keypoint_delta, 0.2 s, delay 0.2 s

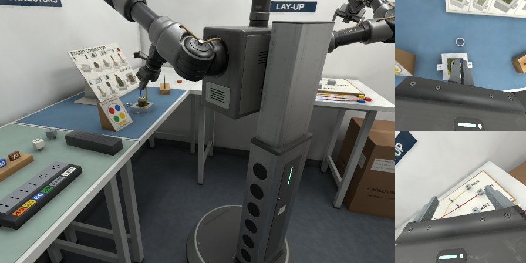R 813 33 1414, 31 47 82, 83 29 -48, 110. L -265 325 1111, -50 82 28, 49 -1 87, 5. Base. Camera 1292, 1 45 89, 100 -1 0

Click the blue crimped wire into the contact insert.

L500511500497501495502500504 B500500500
